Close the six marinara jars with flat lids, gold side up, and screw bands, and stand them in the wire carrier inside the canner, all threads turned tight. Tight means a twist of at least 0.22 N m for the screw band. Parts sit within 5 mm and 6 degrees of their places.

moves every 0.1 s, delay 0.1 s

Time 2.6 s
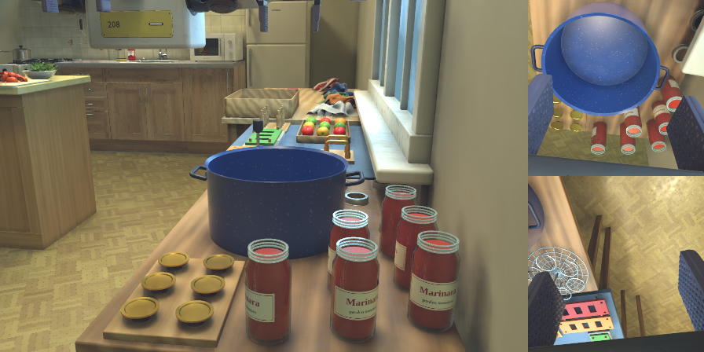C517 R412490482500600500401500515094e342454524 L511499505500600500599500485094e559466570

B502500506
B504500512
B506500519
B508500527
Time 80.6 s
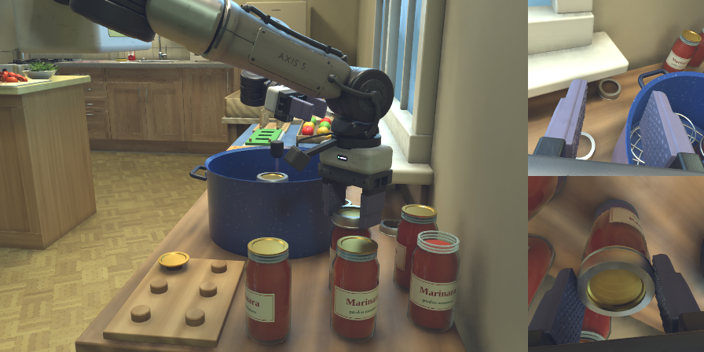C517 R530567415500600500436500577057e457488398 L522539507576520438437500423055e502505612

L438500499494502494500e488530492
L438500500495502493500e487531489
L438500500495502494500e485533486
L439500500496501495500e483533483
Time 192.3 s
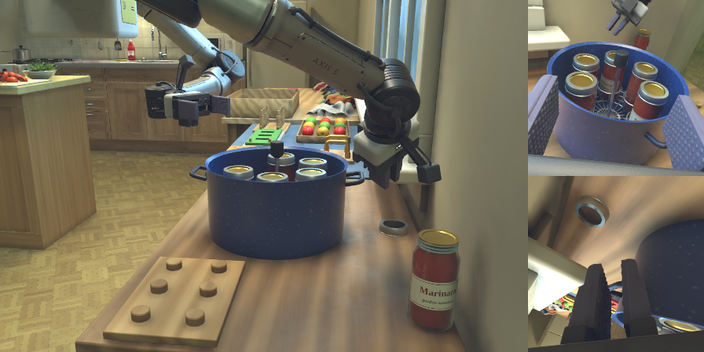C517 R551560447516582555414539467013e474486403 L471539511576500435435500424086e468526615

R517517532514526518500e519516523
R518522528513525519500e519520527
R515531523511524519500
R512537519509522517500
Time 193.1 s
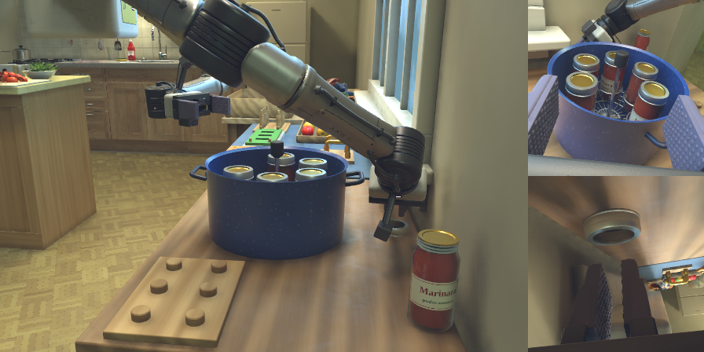C517 R561583465519572567404499527013e485506426 L471539511576500435435500424086e468526615

R503502506
hold
hold
hold
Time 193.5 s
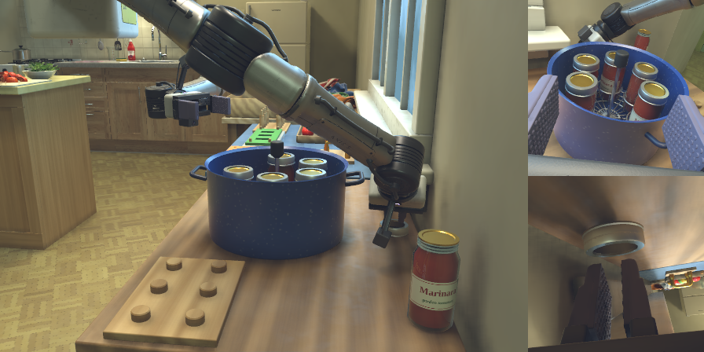C517 R562585467519572567404500528013e485506427 L471539511576500435435500424086e468526615

R504506514
R507512526499499500500
R506513525
R503510512
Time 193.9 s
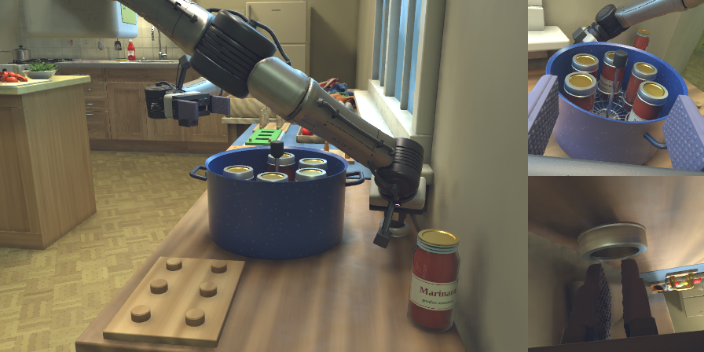C517 R564588474519572567404500527013e488510435 L471539511576500435435500424086e468526615

R500507502
R500505500500500500511
hold
R500501501
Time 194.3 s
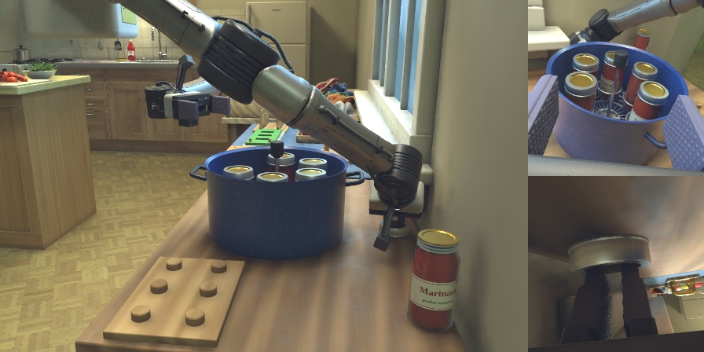C517 R564591476519572567404500527014e489511438 L471539511576500435435500424086e468526615

R500500500
R500500498
R499498491
R498497482
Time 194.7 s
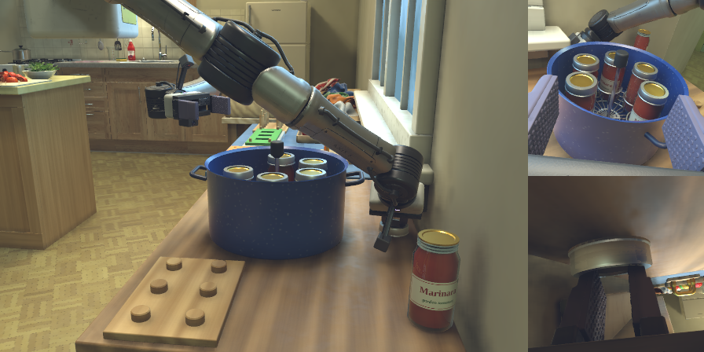C517 R564591476518572567404500527022e488511437 L471539511576500435435500424086e468526615

R496497470
R495499464
R495502468
R496503478
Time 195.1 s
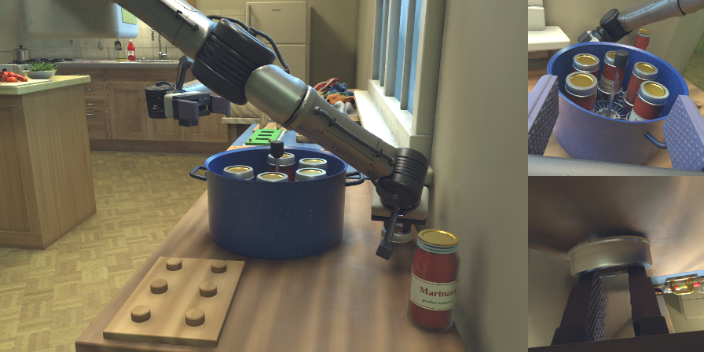C517 R562590462519572567404500527022e486511433 L471539511576500435435500424086e468526615

R498502490
hold
hold
R500500500500500500490
hold
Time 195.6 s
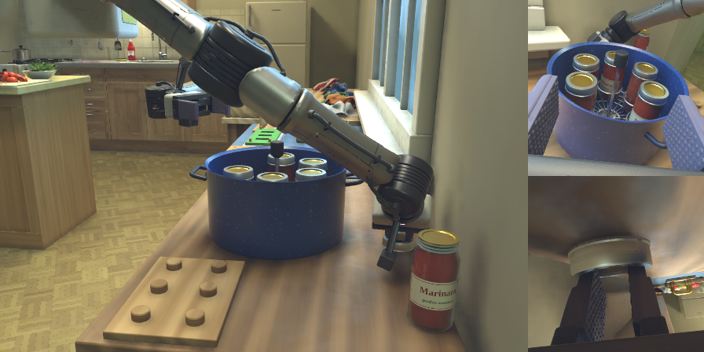C517 R562591458519572567404500527022e486511433 L471539511576500435435500424086e468526615

hold
hold
hold
hold
hold
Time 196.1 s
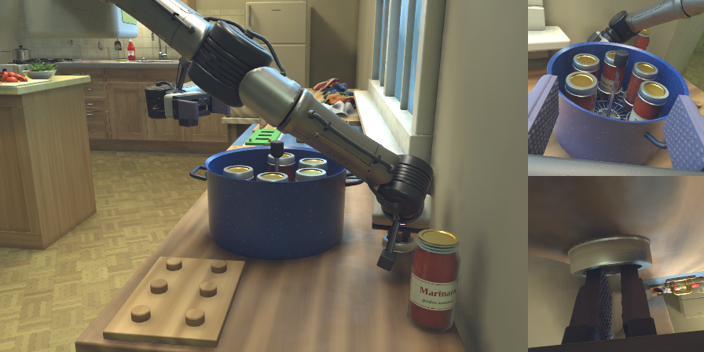C517 R562591458519572567404500527012e486511433 L471539511576500435435500424086e468526615

R500497500
R500492500
R500487496
R499482493
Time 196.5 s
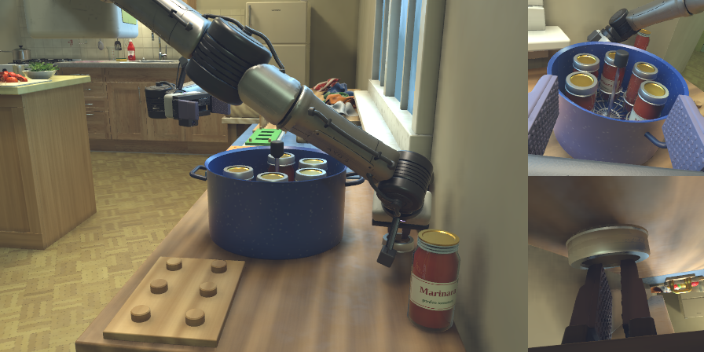C517 R562587458519572567404500527012e485509429 L471539511576500435435500424086e468526615

R499476495
R499471498
R500461500
R500452500500500500500
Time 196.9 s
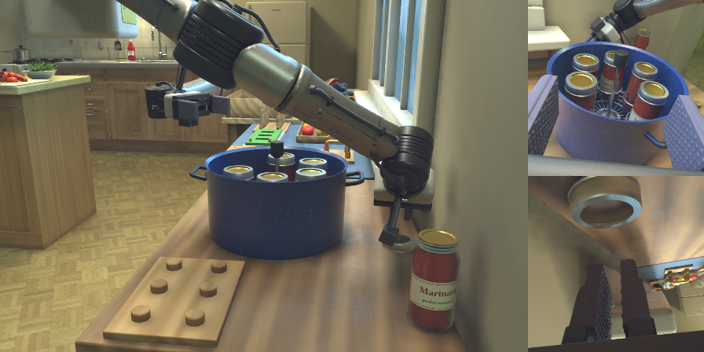C517 R561574457519572567404500527012e482501418 L471539511576500435435500424086e468526615

R500447499
R500446500e495467478
R500447501e496468482
R500450500
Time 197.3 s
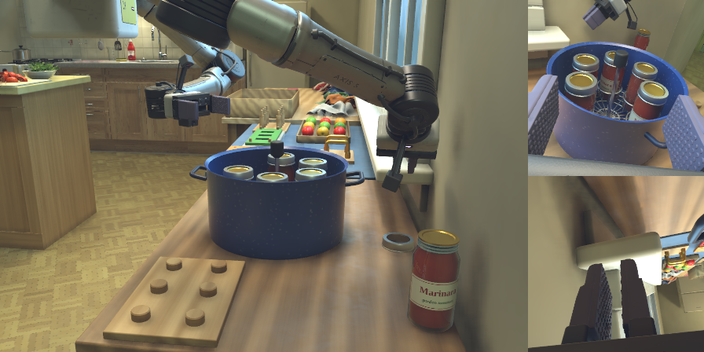C517 R561551457519572566404500527012e479487408 L471539511576500435435500424086e468526615

R500460500
R500472500
R500485501
hold
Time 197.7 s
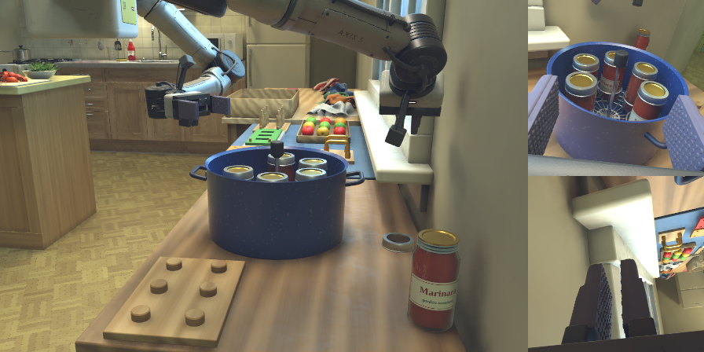C517 R561538456519572566404500527012e477481404 L471539511576500435435500424086e468526615

R500500500
hold
R498501500500499500540
R486501502498493500540
R474501504495485501540
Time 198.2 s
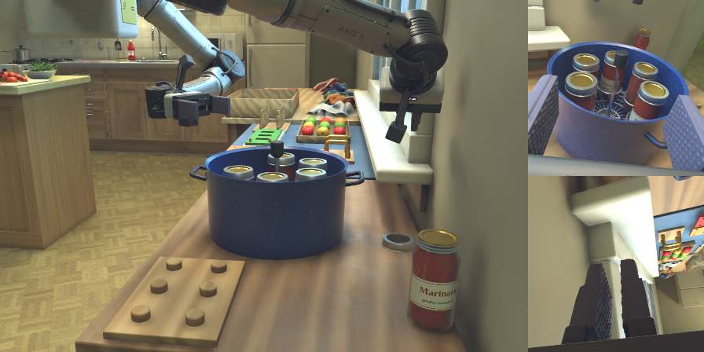C517 R560538457518572567403500525012e476480404 L471539511576500435435500424086e468526615

R469501504492476501540
R470501503490469500540e506492503
R473501503489466499540
R474501502489465498540
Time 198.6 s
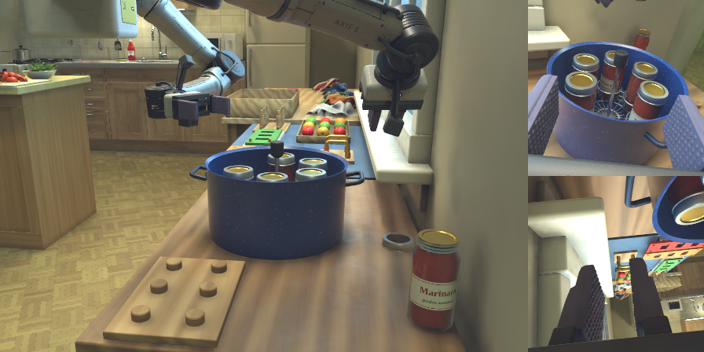C517 R547538458493581559401501487033e477478404 L471539511576500435435500424086e468526615

R473502502489465497532
R476502502490465495500
R487503501491466494500
R499504500492467493500e515495513
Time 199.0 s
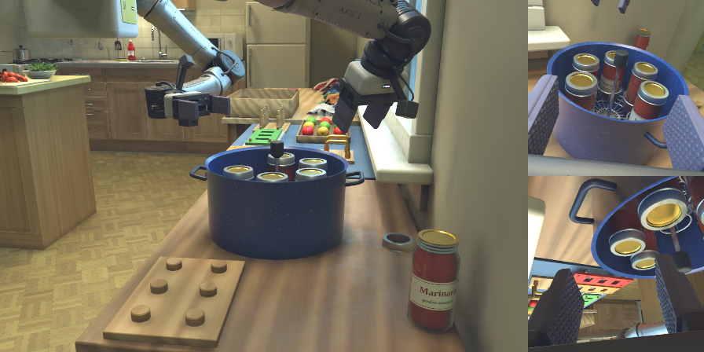C517 R537539459473590536421501439069e480476406 L471539511576500435435500424086e468526615

R512504498493466492500e518495517
R521504496494466491500e518497519
R524504495495466490500
R525504495496466489500
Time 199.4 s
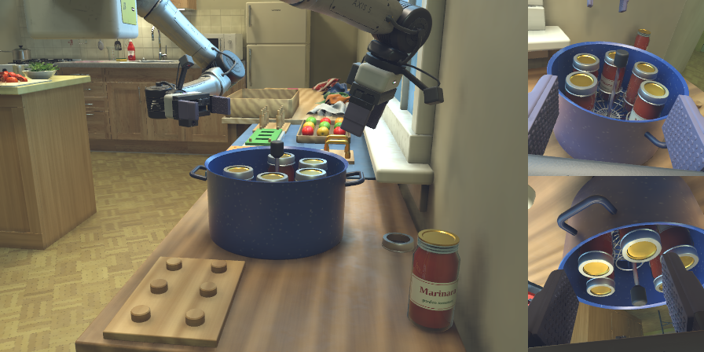C517 R543541458473596512461501408070e488475414 L471539511576500435435500424086e468526615

R525504496498466489500
R525504497500466489500
R525506497501466488500e506499507
R524509497502467489500
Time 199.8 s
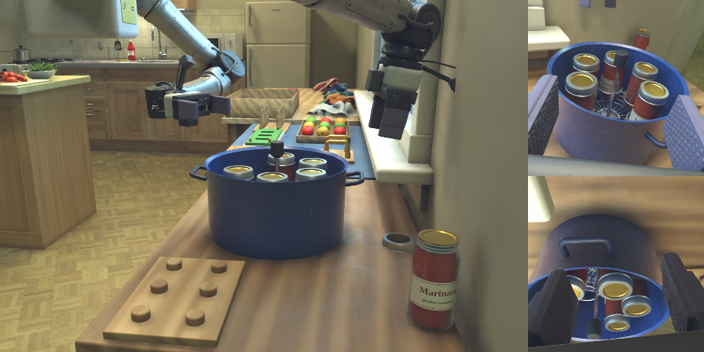C517 R555544456489599499519501402070e491475418 L471539511576500435435500424086e468526615

R519519498502473491500
R512532500503479493500
R505547501502488496500
R501558500
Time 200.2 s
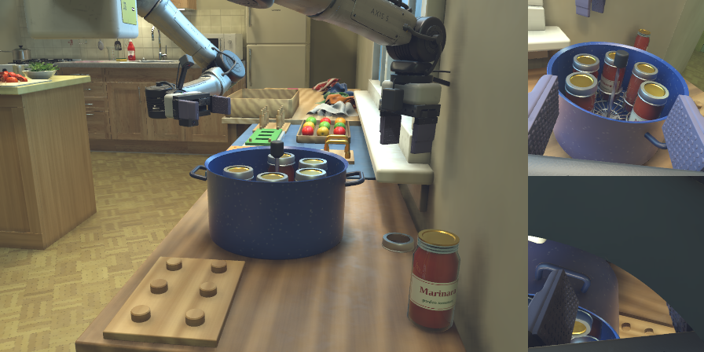C517 R561554455499600500548500412070e492482422 L471539511576500435435500424086e468526615

R500563500e505531522
R499561500
R499551500
R499538500
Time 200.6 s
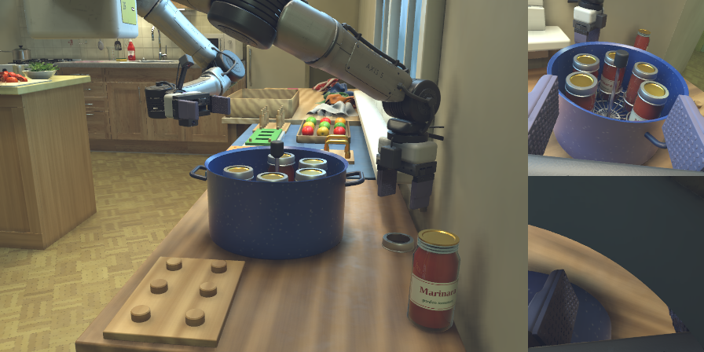C517 R561580455500600500549500413070e494496432 L471539511576500435435500424086e468526615

R500521500
hold
hold
hold
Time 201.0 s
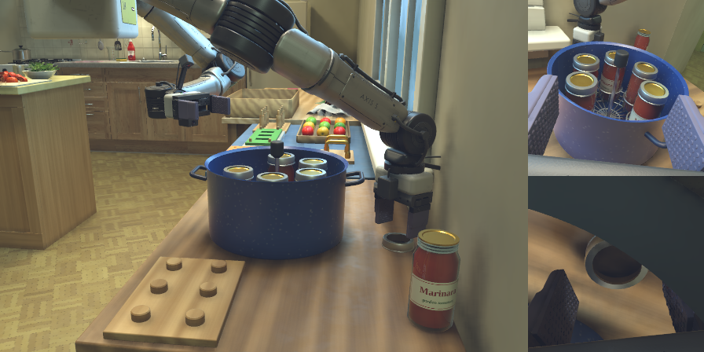C517 R561587455500600500549500413070e494499435 L471539511576500435435500424086e468526615

R499508499
R499515499
R499517500
R500513501
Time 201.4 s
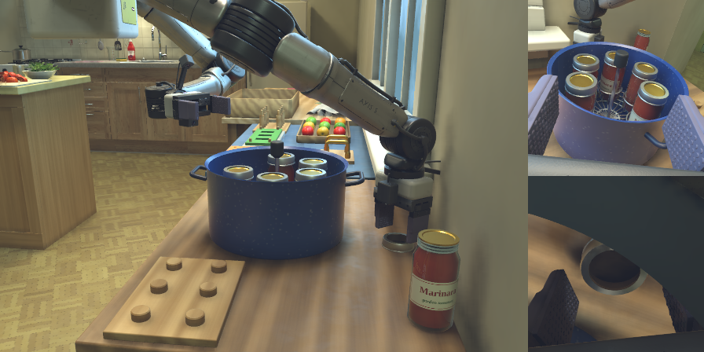C517 R561591455500600500549500413070e494502438 L471539511576500435435500424086e468526615

R501509500
R500506500500500500460
R500503500500500500460
R500501500500500500460
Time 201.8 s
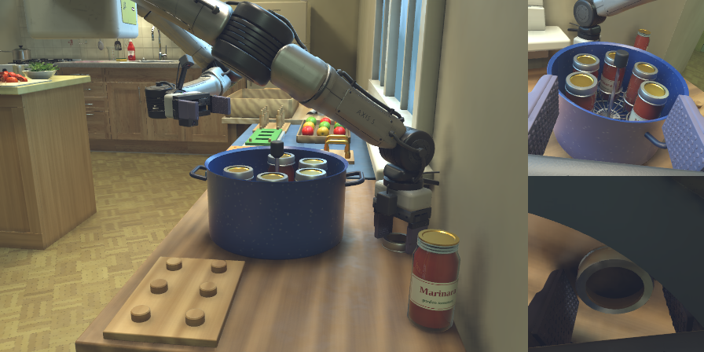C517 R561595455500600500549500413070e494505440 L471539511576500435435500424086e468526615

hold
hold
R500500500499500500460
R500500500499500500490
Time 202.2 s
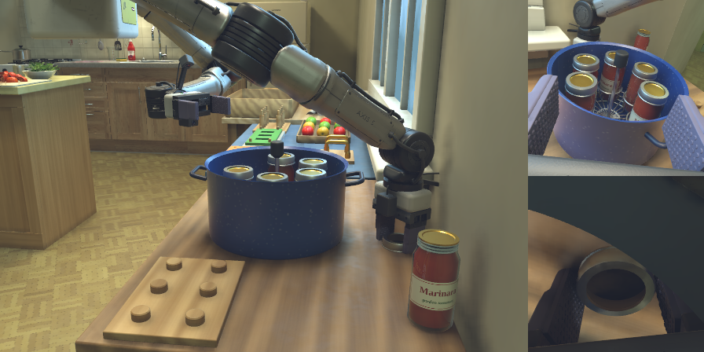C517 R561595455500600500549500413058e494505441 L471539511576500435435500424086e468526615

R500500500500500500490
R500498500500500500490
R500485499
R500470499e501477478
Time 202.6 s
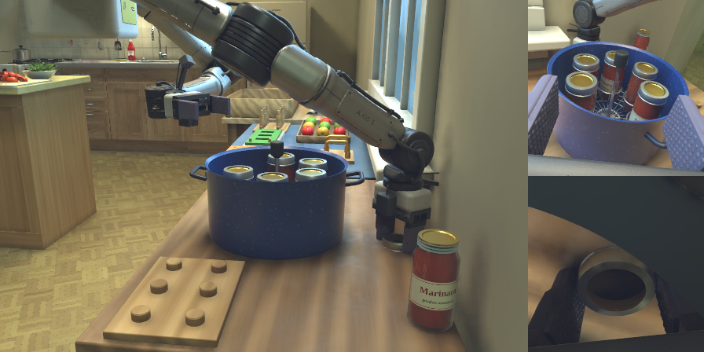C517 R561594455500600500549500413058e494503438 L471539511576500435435500424086e468526615

R501455499e501469473
R500446499e499466471
R498442498501499501500e496466471
R495445494501497501500e493468472
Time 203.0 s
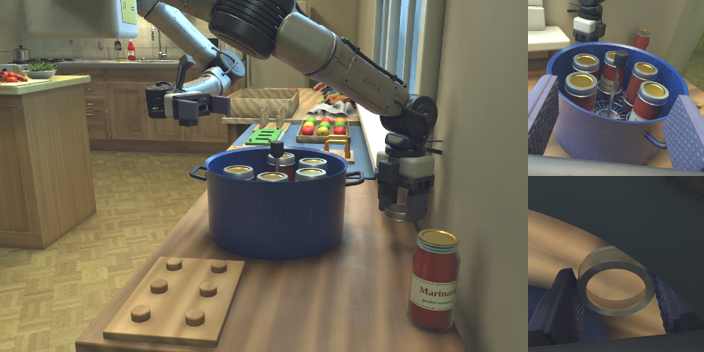C517 R561574455500600499549499413058e493488426 L471539511576500435435500424086e468526615

R487456483500490500500
R479470470500482500500
R473486458500477501500
R473496451500473501500
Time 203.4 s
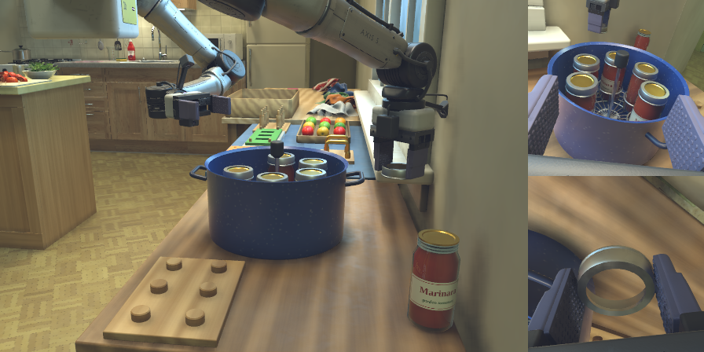C517 R552557443500600500569500427058e484479411 L471539511576500434434500424086e468526615

R478500448500471501500
R486500446500472500500
R497500444500472500500e486495487
R506501443500472500500
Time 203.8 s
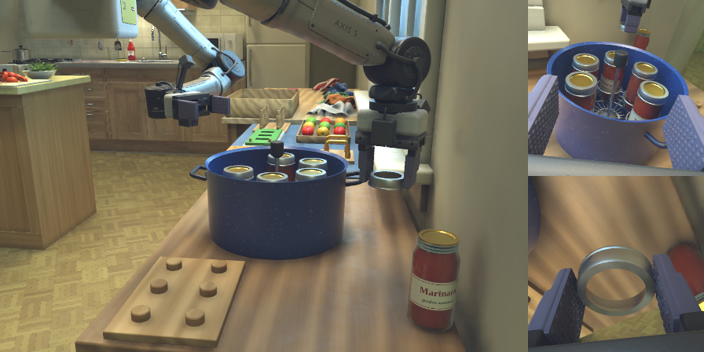C517 R546557422500600500591500458058e474477401 L471539511576500435435500424086e468526615

R515500445500473500500
R519500449499475500500
R519500459499483499500
R515500471500492499500
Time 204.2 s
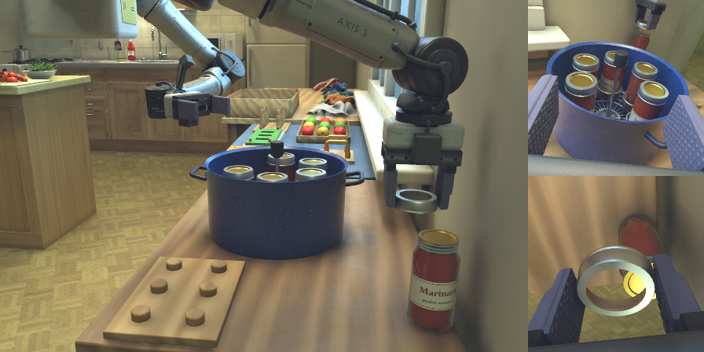C517 R552557399500600500600500494058e477480404 L471539511576500435435500424086e468526615

R508501485
R503500496
hold
R501500500
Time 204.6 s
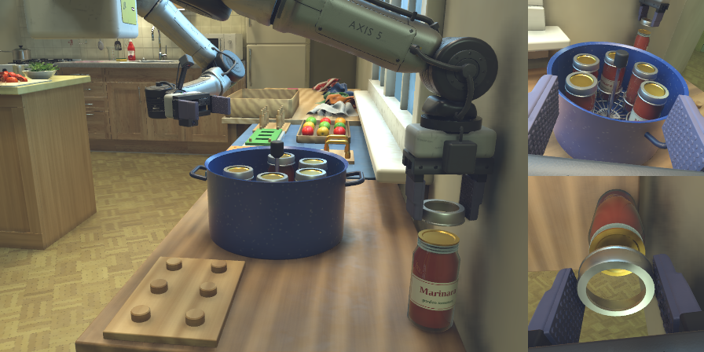C517 R555557393500600500600500498058e479481407 L471539511576500435435500424086e468526615

hold
hold
R500507501
R500515502
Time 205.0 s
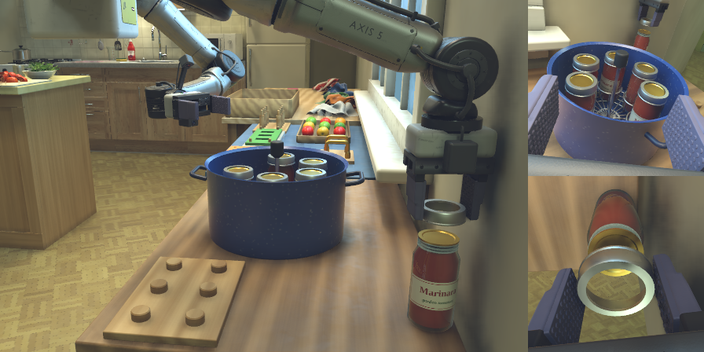C517 R555557393500600500600500498058e480482407 L471539511576500435435500424086e468526615

R500516503
R500514502
R501511500
R500509500
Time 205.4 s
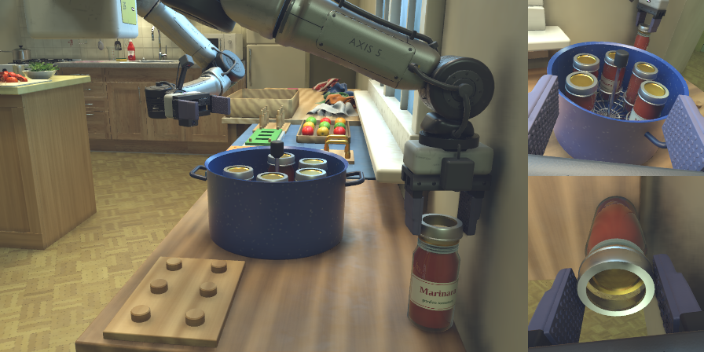C517 R555564394500600500600500498058e482486410 L471539511576500435435500424086e468526615

R500506501
R500504500500502500500
R500502500500514500500
R499502500499530500500e501497500
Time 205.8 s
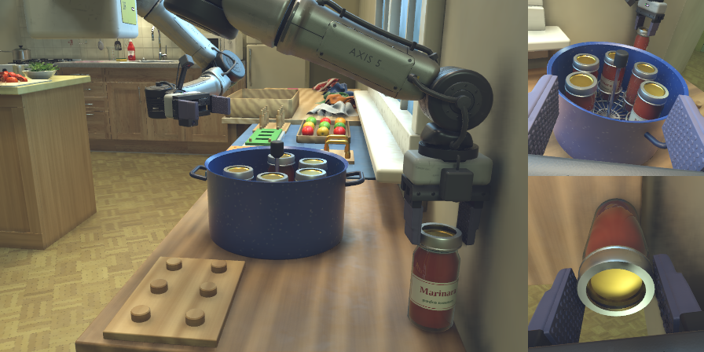C517 R555566394500600500600500494058e482487411 L471539511576500435435500424086e468526615

R496502501500543500500
R492502501500551500500
R490502502500555500500
R490503503500555500500e493495491
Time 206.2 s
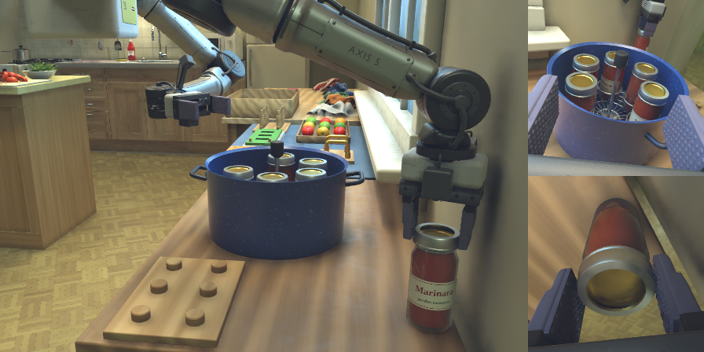C517 R554566394500600499575499434058e480485408 L471539511576500435435500424086e468526615

R494503503501555500500e498496496
R497503503501555501500e501499501
R498503503501555500500
R499503503501555500500
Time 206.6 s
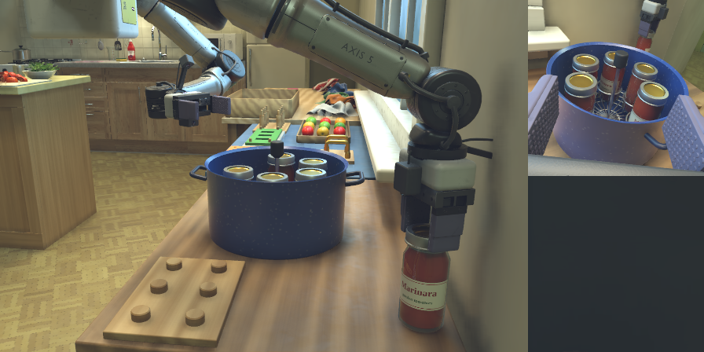C517 R552566394500600499502499400058e479484407 L471539511576500435435500424086e468526615

R500503502501555500500
R500503502501555500500e502499501
R500503501500556500500
R500503500500556500500
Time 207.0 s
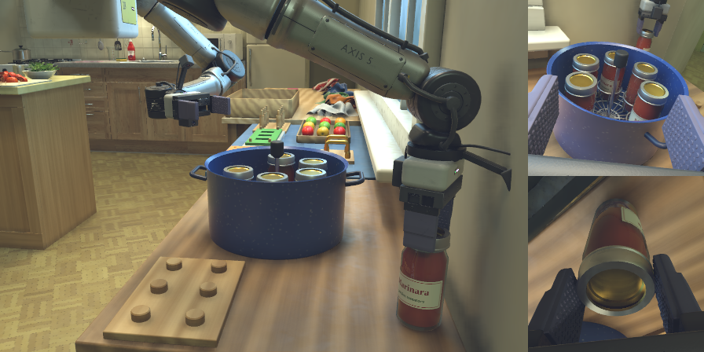C517 R552566395500600501428500431058e479484407 L471539511576500435435500424086e468526615

R499503500500555500500
R498503499500554500500e500499500
R498503499500547500500
R498503500500538500510
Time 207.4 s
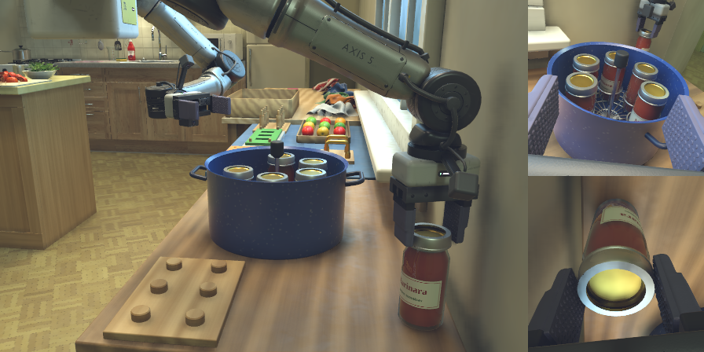C517 R552566395501600500400501505058e479483407 L471539511576500435435500424086e468526615

R498503500500522501500
hold
hold
hold
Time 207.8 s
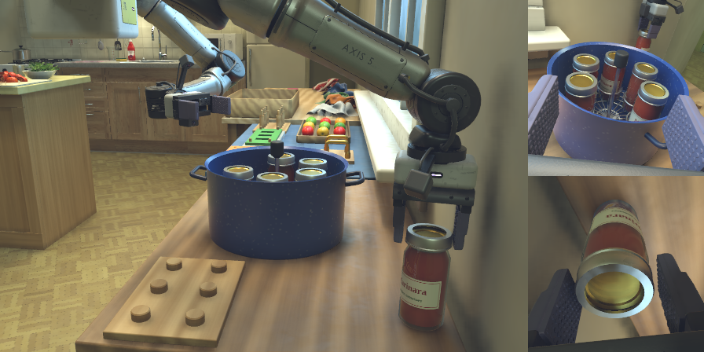C517 R551567394500600500405500532068e480484407 L471539511576500435435500424086e468526615

hold
R500499500500498500500
R500500500500485500500
R500500500500470500500
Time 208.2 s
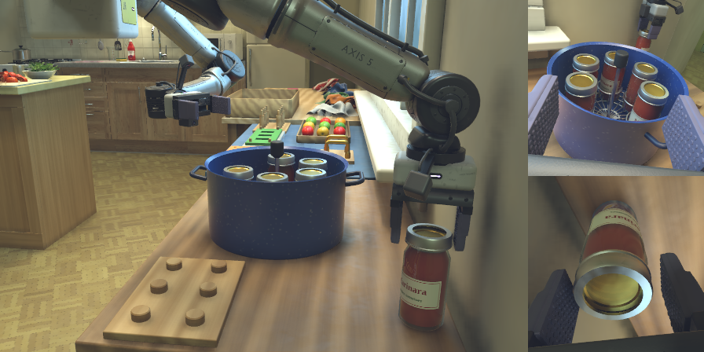C517 R551567394500600500404500528068e480484407 L471539511576500435435500424086e468526615

R500500500500457500500e500499500
R500499500500449500500
R500499500500446500500
R499500500500446500500
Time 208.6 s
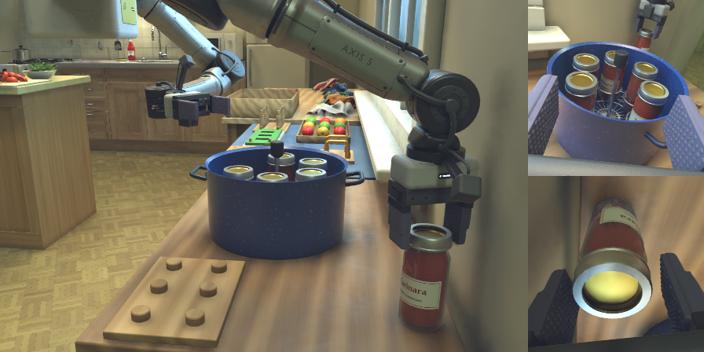C517 R552566394500600500408500462068e479484407 L471539511576500435435500424086e468526615

R500500500500445500500e499501500
R500500499500445500500
R501500500500445500500e501499501
R500500500500445500500
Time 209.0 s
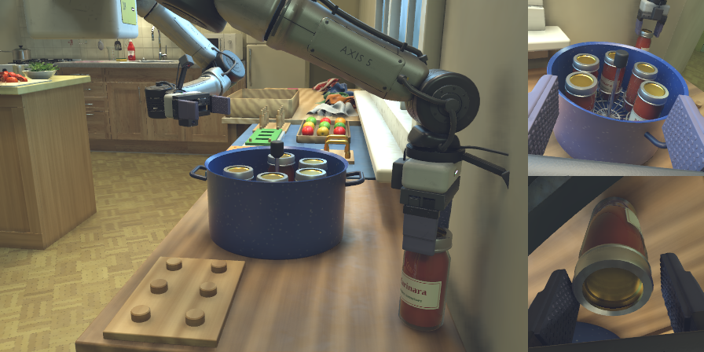C517 R551566394500600500466500406068e479485407 L471539511576500435435500424086e468526615

R500500500500445500500
R499500499500445500500
R500500500500445500500e499500500
R500500500500445500500
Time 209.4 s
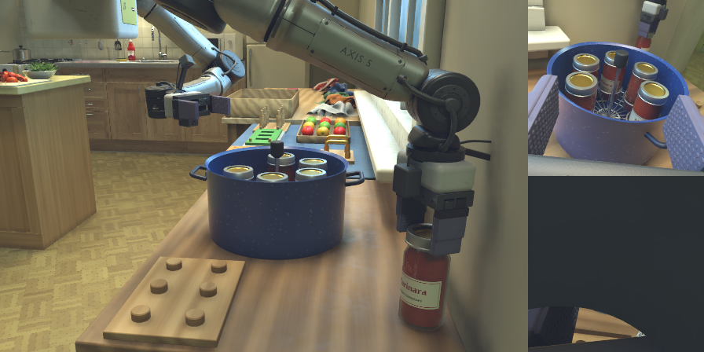C517 R551566394500600500556500417068e479485407 L471539511576500435435500424086e468526615

R501499500500445500500
R500500500500447500500e500500500
R500500500500454500500
R500500500500463500460
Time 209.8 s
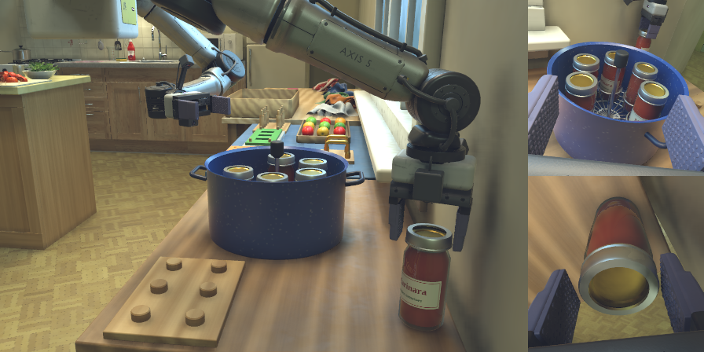C517 R551566394500600500596500472068e479485407 L471539511576500435435500424086e468526615

R500500500500478500460
R500500500500492500460
hold
hold
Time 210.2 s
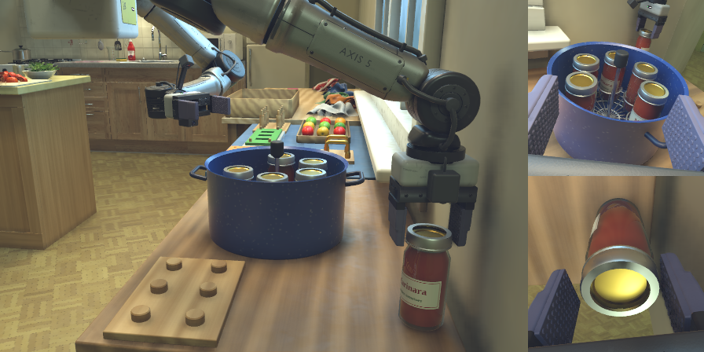C517 R551566394500600500600500499062e479486407 L471539511576500435435500424086e468526615

R500500500500501500460
R500500500500503500490
R500500500500515500490
R500500500500530500490
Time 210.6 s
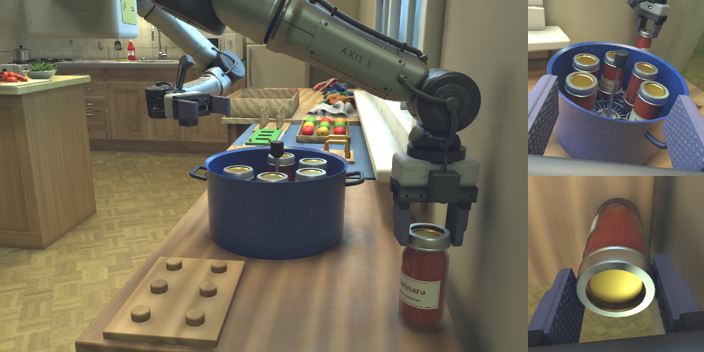C517 R552566394500600500600500495058e479486407 L471539511576500435435500424086e468526615

R499501501500543500500e501497500
R500502501500551500500
R500502501500554500500
R500503501500554499500
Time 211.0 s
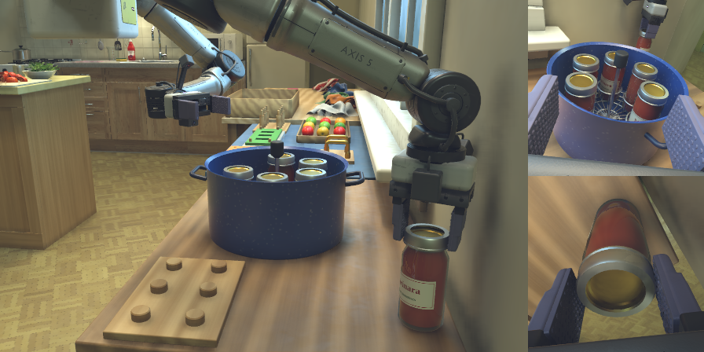C517 R552566394499600500575501433058e479485408 L471539511576500435435500424086e468526615

R499503501500555499500e500499499
R499504500500555500500
R499504501500555500500
R499503501500555500500
